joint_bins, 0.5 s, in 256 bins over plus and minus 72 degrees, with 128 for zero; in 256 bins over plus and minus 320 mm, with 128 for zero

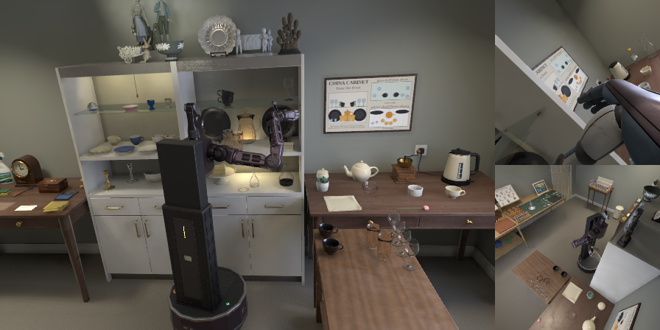R joints -17 80 72 117 57 -73 116, 411 -466 1356, 95 28 -13, 28 -96 -2, 81, tips 13 -9 104, 18 88 105, 3 88 106, -11 88 102, -23 85 87. Torso joints 677. Base. Camera -1574 -1020 1790, 86 37 -35, 37 -93 -6

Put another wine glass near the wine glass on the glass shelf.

127 129 130 127 129 127 128 255 128 128 128 128 128 128 128 128 128 128 128 128 128 128 128 123 128 128 128
